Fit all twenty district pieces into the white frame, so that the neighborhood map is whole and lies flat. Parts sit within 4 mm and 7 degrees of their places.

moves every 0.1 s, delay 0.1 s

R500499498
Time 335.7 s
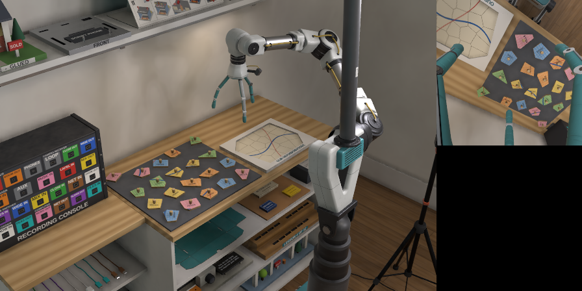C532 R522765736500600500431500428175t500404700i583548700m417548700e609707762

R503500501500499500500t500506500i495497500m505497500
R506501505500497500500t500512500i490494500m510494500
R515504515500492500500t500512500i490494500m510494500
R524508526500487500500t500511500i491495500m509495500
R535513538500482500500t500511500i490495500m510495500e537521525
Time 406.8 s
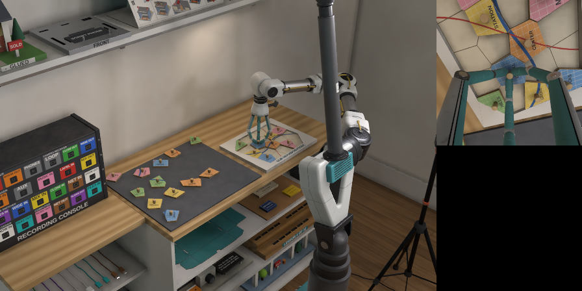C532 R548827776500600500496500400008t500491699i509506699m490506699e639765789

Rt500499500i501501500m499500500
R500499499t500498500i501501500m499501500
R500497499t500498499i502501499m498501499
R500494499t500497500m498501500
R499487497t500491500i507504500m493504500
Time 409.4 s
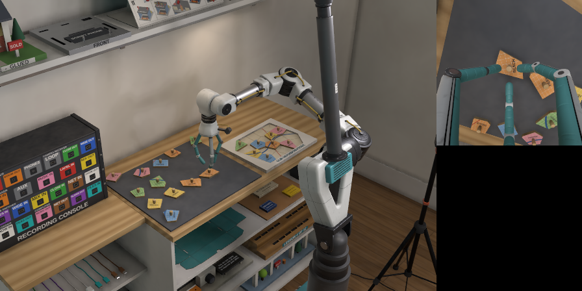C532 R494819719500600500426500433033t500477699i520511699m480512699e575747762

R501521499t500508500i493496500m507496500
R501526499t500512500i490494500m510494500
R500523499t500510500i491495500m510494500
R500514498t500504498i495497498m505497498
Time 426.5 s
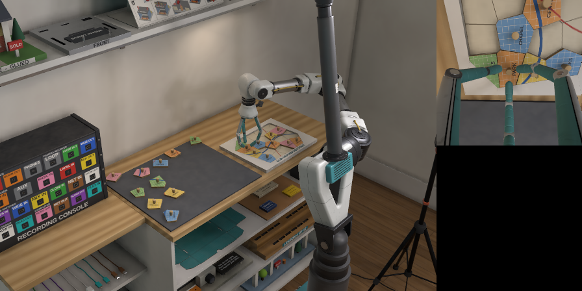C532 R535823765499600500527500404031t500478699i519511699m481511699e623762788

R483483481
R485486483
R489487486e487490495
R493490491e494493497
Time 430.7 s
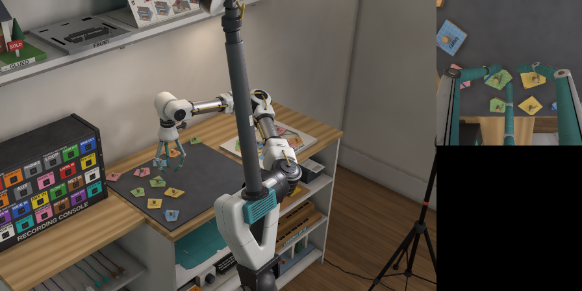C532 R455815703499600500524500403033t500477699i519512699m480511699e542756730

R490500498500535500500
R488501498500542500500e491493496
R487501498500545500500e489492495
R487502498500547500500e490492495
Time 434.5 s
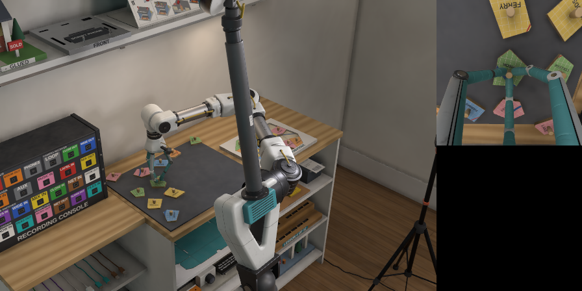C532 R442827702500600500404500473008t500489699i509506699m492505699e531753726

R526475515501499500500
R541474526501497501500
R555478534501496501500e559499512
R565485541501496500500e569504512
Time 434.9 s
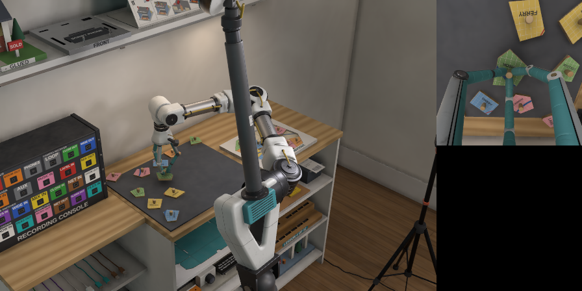C532 R451820708499600501404499472008t500489699i509506699m492505699e538752727

R570489544501495500500e575509510
R572493545501495500500e575515506
R572495545501495500500e575518503
R572496545501495500500e573521499
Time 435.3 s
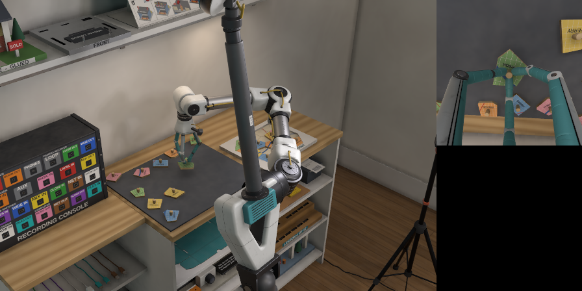C532 R473817723498600501406499467008t500489699i509506699m492505699e562754731

R572497545501495500500e570522494
R572498546501495500500e567523490
R573498546501495500500e564523486
R573498545501495500500
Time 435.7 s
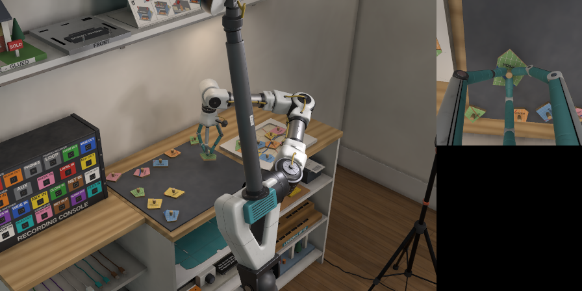C532 R495817738497600502408498461008t500489699i509506699m492505699e585760730

R573498546502495500500
R573499546502495500500
R573499545502495499500
R573499546501495499500
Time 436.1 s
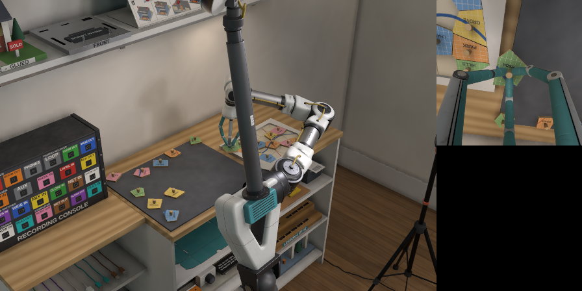C532 R519817753496600503410498456008t500489699i509506699m492505699e604768724

R572499546501495500500
R573500546502496500500
R573500546502496500500m509493496
R573500545502495500500
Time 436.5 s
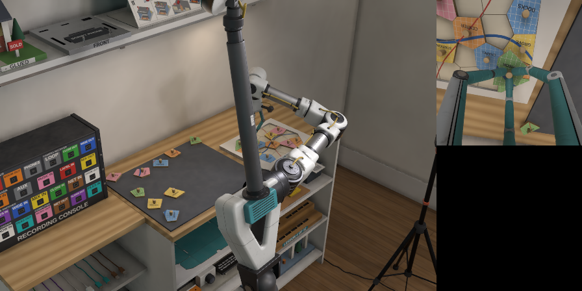C532 R542817769495600503413498451008t500489699i509506699m492505699e616774718

R573500546502495500500
R573501545502495500500
R572502545502495499500
R567502542502495499500
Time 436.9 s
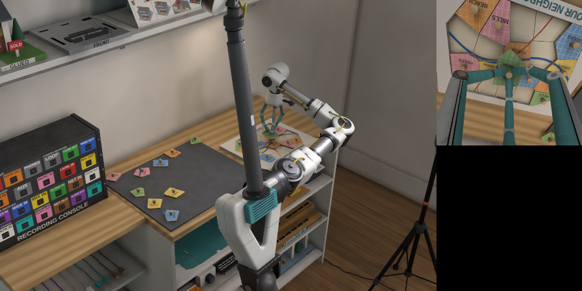C532 R565818784494600504415497447008t500489699i509506699m491505699e622778713

R560503537502496499500
R546504528
R532503519501498500500
R518502510
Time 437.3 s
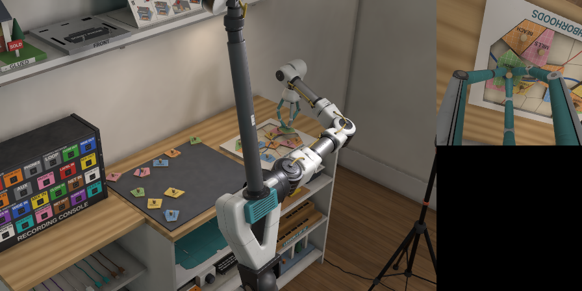C532 R583819796494600505418498443008t500489699i509506699m491505699e623778712

hold
R503499500
R501498499501500499500i493494497m509494496
hold
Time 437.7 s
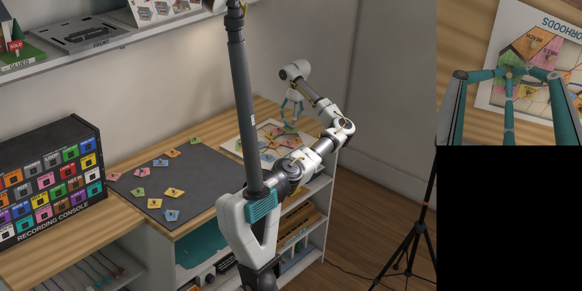C532 R586820798494600505418498442008t500489699i509506699m491505699e623778713

hold
R500506497501501500500
R500513496501502500500
R501516496
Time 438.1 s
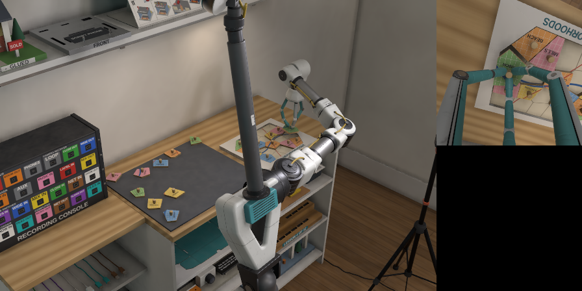C532 R587821798495600506418499443008t500489699i510505699m492505699e623778712

R500514497
R500509498
hold
R501501498
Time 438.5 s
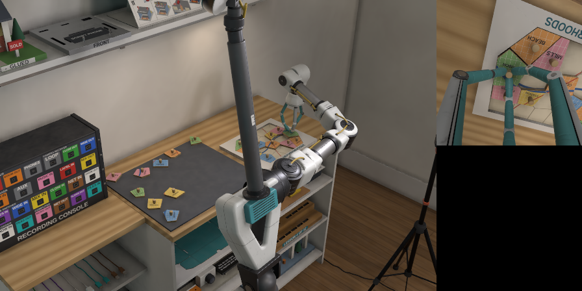C532 R587826798495600506417499444008t500489699i510505699m492505699e625779711

R502499497
R502499497
hold
R501500498
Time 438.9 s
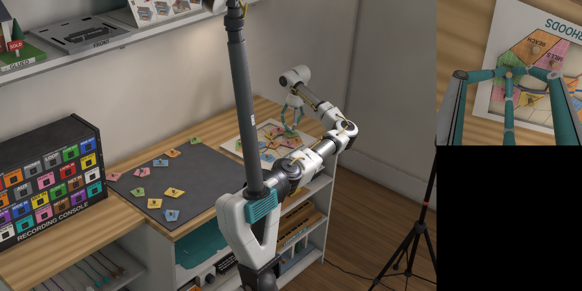C532 R587826797495600506417499444008t500489699i510505699m492505699e626780710

R500502499
R499502499499500498500
R498502500497500497500
R498501501495500496500
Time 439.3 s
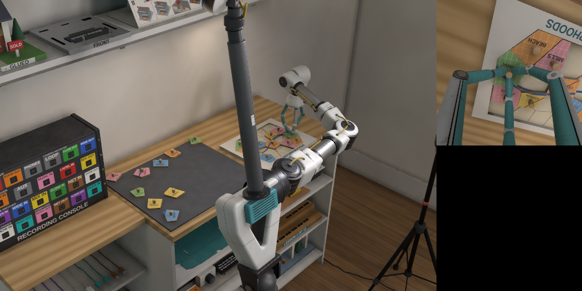C532 R587827797496600506417500444008t500489699i510505699m492505699e626780710

R498501501494500496500
hold
R499499499
hold
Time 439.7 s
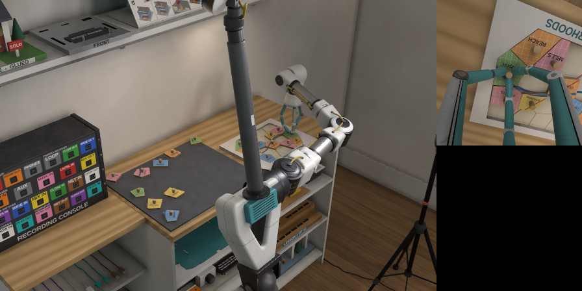C532 R587828798499600500417500444008t500489699i510505699m492505699e622778714

hold
Rt500507497i492496497
hold
Rt500505498i494497498m507495497
R500499499t500502500i498499499m502498499
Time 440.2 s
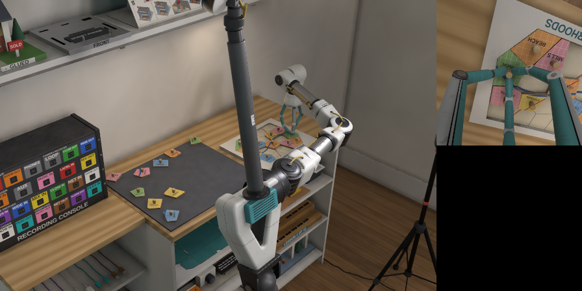C532 R587828798500600500417500444008t500489698i509505699m492505699e621778714

Rt500499500i501500500m499500500
Rt500499500i501500500m499501500
Rt500498500i502500500m499501500
R500497498t500497500i502501500m498501500
R500493498t500494500i505503500m494503500
R498486497t500491500i508505500m491505500
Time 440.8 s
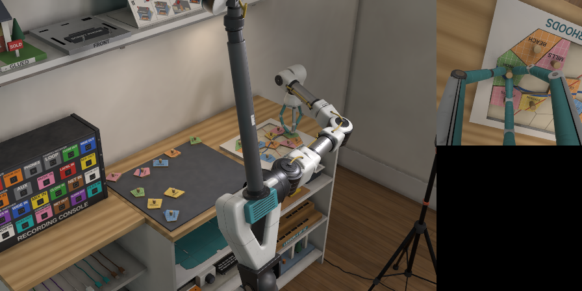C532 R587828798500600500417500444013t500486699i512506699m490506699e621778714

R495480495
R486476489t500496501i504503501m495503501
R475475481
R460479471500501500500
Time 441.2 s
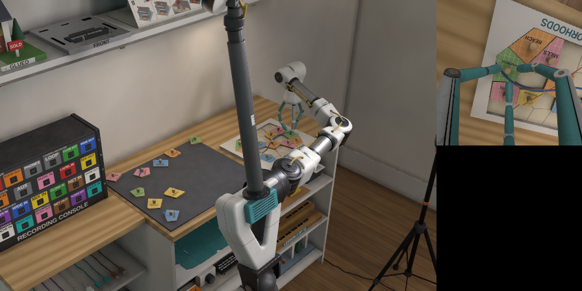C532 R586823797500600500417500444032t500477699i520511699m481511699e620778715

R447483462
R438488455500502500500
R433491451
R431494450
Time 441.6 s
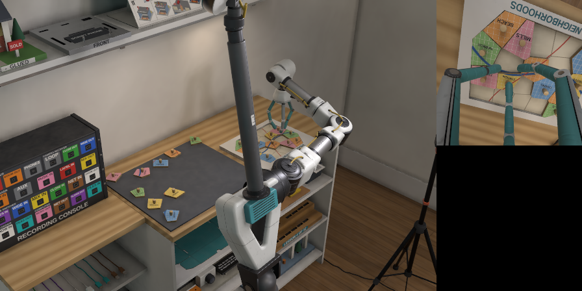C532 R571818787500600501417500445034t500476700i520512700m480511700e620777715

R430496449499502500500
R430496449
R430497449499502501500
R430497449e476489516
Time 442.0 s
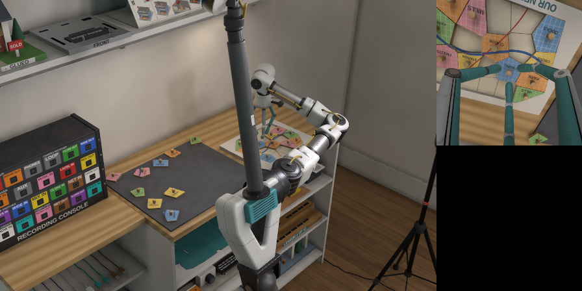C532 R549816771501600501415501447034t500476700i520512700m480511700e616776717

R430498450499502501500e471486517
R430498449e465484518
R431499449e462485518
R431499450500501500500
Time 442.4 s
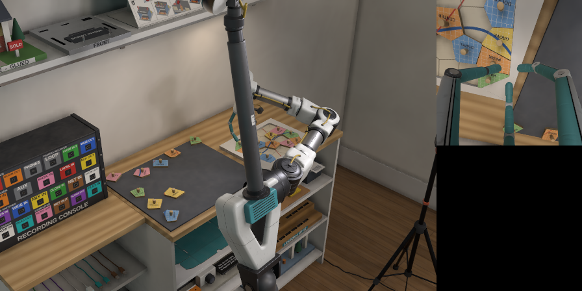C532 R526816756500600501415500448034t500476700i520512700m480511700e607772723

R431498450500502501500
R430499449
R430499449e443486515
R430499449499501501500e439484512
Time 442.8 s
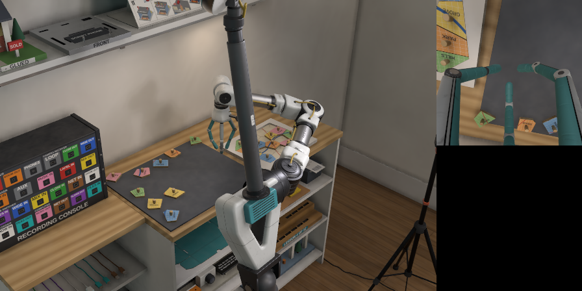C532 R504816740500600501414501450034t500476700i520512700m480511700e591767729

R430499449499502500500e436486510
R430500450e434485506
R430501450500502500500
R430500450
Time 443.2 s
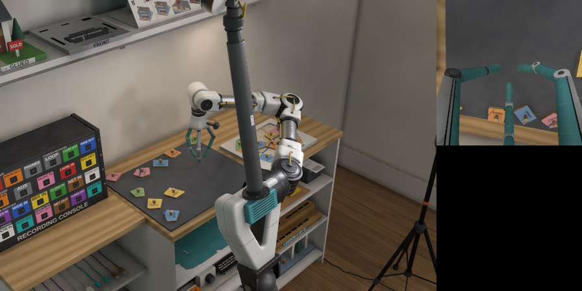C532 R482816724501600500413501451034t500476700i520512700m480511700e570762732

R431500449500502501500
R431501449e428492489
R430502449e428492484
R430502450500501501500
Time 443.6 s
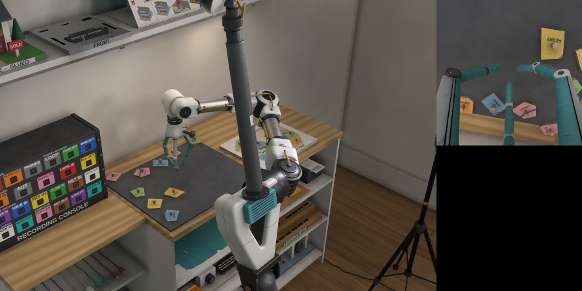C532 R459817709501600500412501453034t500476700i520512700m480511700e546758731

R431502450500502501500
R436503453
R443503458e442499472
R456503467
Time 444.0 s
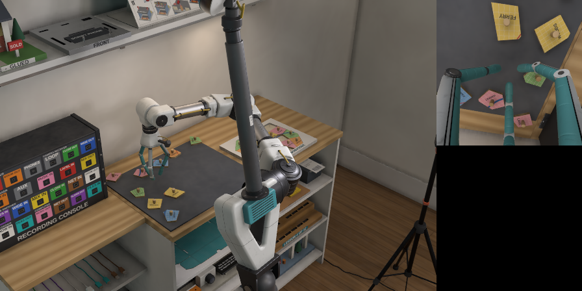C532 R437818694501600500411501454034t500476700i520512700m480511700e523756723

R470503477
R483502487
hold
R498500497
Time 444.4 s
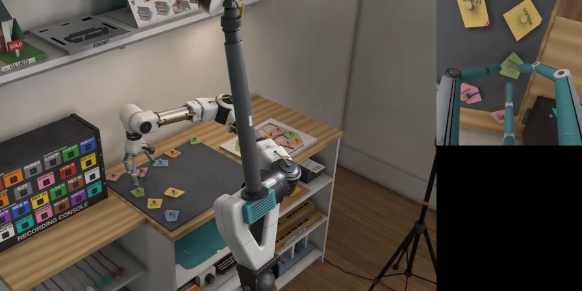C532 R425819685501600500411500455034t500476700i520512700m480511700e511755716

hold
hold
hold
R500510499t500506500i495497500m506497500
R500521499501501500500t500512500i490494500m510494500
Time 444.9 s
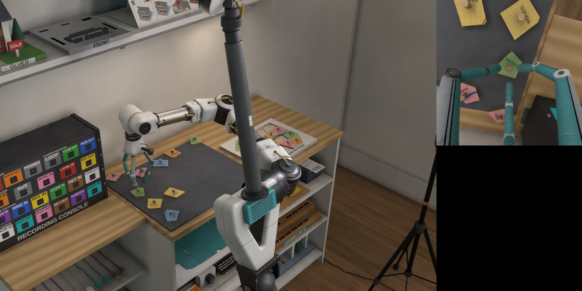C532 R425819685500600500411500455034t500476700i520512700m480511700e510756716

R500526499t500513500i489494500m511494500
R500523498t500504498i495497498m505497498
R500514498t500508497i490494496m511494496
R501507498t500503499i497498499m502499499
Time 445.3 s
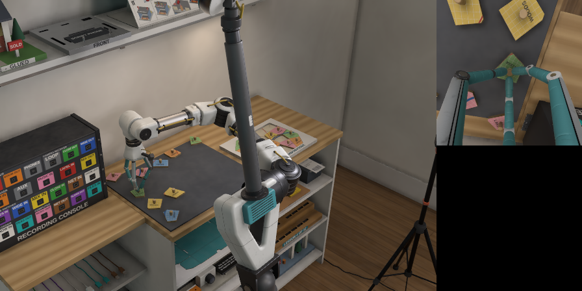C532 R424826685500600501411500455010t500489699i510506699m490505699e510759717

Rt500507499i493496498m507496498
Rt500508498i490494497m510494497
Rt500508497m511494496
hold
Rt500508498i490494496
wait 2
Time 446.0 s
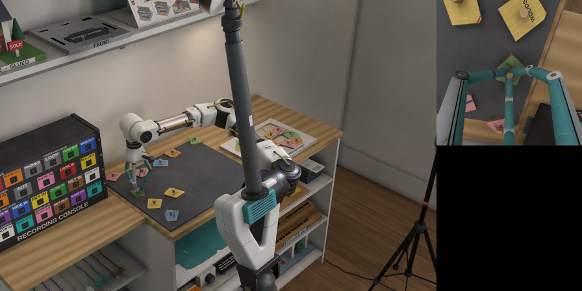C532 R425828685500600501410500455008t500490699i509506699m491505699e510760717

R502496500
R504490502500499500500
R513481509
R523474517500498500500t500505499i493495498m508496498e525488511
R538474528500497500500e540491519
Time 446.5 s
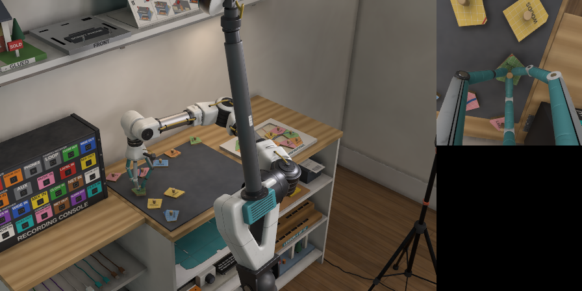C532 R427825686500600501411500455008t500490699i509506699m491505699e512759718

R549479537500496500500t500505498e553494524
R558485544500495500500m507496497e561500526
R563489548500495499500i493496497e567504525
R565492549500495499500i492496497e570507522
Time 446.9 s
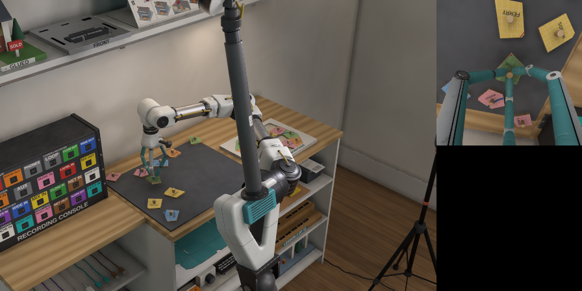C532 R442819699499600500413500451008t500490699i510506700m491505700e527757725

R566494549500495499500e572509518
R566496549500495499500e571512514
R565497549500495499500i492495497e570514510
R565498549500494499500e567513505
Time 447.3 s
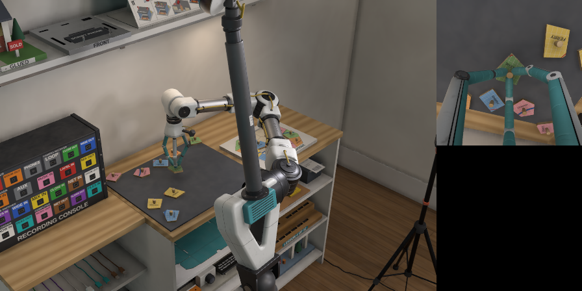C532 R463817715499600500416499446008t500490699i510506700m491505699e549759731

R565498550500494499500e567513501
R566498550500495499500
R566499549501495499500
R566500550501495499500
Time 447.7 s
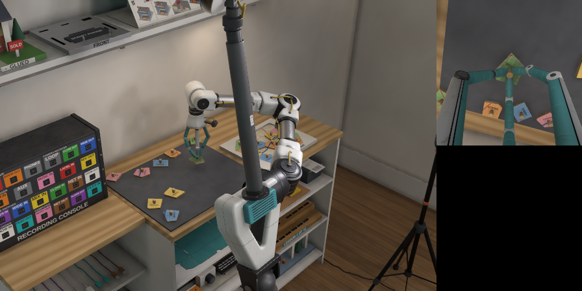C532 R484817732499600500419499441008t500490699i510506700m491505699e571763733

R565499550501495500500
R566498550501495500500
R566499549500495499500e548513486
R566500549500494499500e543510485
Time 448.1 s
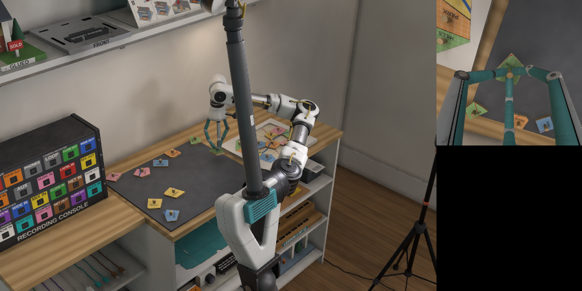C532 R505817748499600500423499436008t500490699i510506700m491505699e590768730

R566500550500495499500
R566500550501495499500
R566501550501495500500
R565501549501494500500
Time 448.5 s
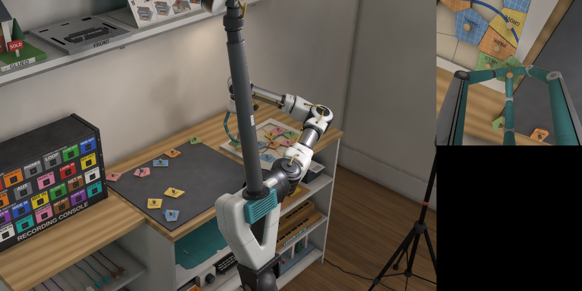C532 R526817765499600500427499432008t500490699i510506700m491505699e603771725

R565502549501494499500
R561502545501495499500
R554503540501496499500i491495497m508495497
R542503531501497499500
